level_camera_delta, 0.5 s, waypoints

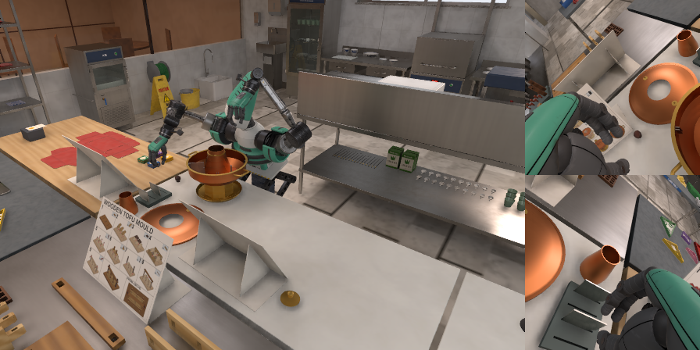R -523 790 1560, -1 100 1, -72 0 -70, 16, tips 15 31 124, 24 62 125, 6 63 125, -10 40 66, -21 39 60. L -115 537 1465, -1 100 0, 74 0 68, 24, tips 15 -27 125, 24 -66 125, 6 -66 125, -10 -40 66, -22 -39 60. Base. Camera 981, 0 48 88, 100 0 0

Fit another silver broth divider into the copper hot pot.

R465578479499484498500t499500500i500499500r500500500l501500499 L500500500500500500499t500500500i500500500m500500500r500500500l500500500 B500500500
